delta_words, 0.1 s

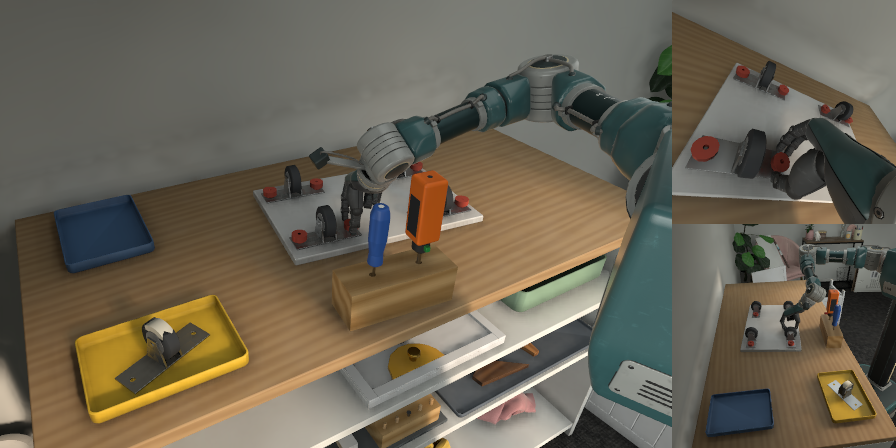R 43 519 826, -9 100 -1, -9 0 100, 30, tips 14 25 124, 24 70 125, 6 71 126, -10 40 58, -22 41 53. Base. Camera 557, 1 54 84, 100 -3 0

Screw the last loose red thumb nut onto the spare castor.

R right 1 ccw 28 open 2t500499500i500500500m500500500r500500502l500499502 B500500500
